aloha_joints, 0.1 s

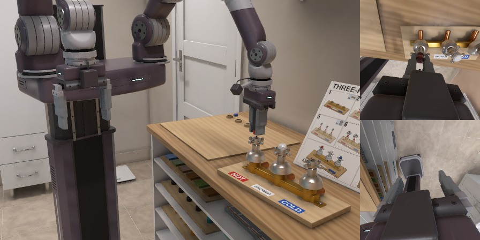R joints 3 2 35 112 0 31 -3, 358 -207 260, 0 0 -100, 0 -100 0, 94. L joints 13 32 35 83 -1 30 59, 459 284 154, -1 0 -100, 95 -31 -1, 21. Torso joints 858. Base. Camera 1103 -543 491, -74 61 -29, 64 77 -1
[0.230, 0.564, 0.605, 1.451, -0.012, 0.527, 1.038, 0.22, 0.060, 0.029, 0.607, 1.957, -0.001, 0.549, -0.059, 1.00, 0.858, 0.000, 0.000, 0.000]

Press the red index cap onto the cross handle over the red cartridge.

[0.229, 0.581, 0.612, 1.444, -0.012, 0.510, 1.039, 0.00, 0.060, 0.029, 0.607, 1.957, -0.001, 0.549, -0.059, 1.00, 0.858, 0.000, 0.000, 0.000]
